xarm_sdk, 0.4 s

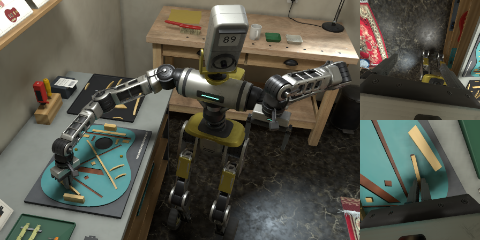R 528 -458 47, 7 -3 -100, 97 -21 7, 7. L 342 265 425, 0 0 -100, 0 -100 0, 110. Base. Camera 1215 310 1181, -72 -29 -64, -39 92 3
right.set_servo_cartesian([528.0, -458.5, 47.5, 175.9, 0.8, 77.7])
right.set_gripper_position(54)
left.set_servo_cartesian([341.5, 265.4, 424.5, -180.0, 0.0, 0.1])
left.set_gripper_position(850)
base.move(0.0, 0.0, 0.0)

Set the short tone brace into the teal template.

right.set_servo_cartesian([527.5, -457.9, 43.0, 175.9, 0.8, 77.6])
right.set_gripper_position(0)
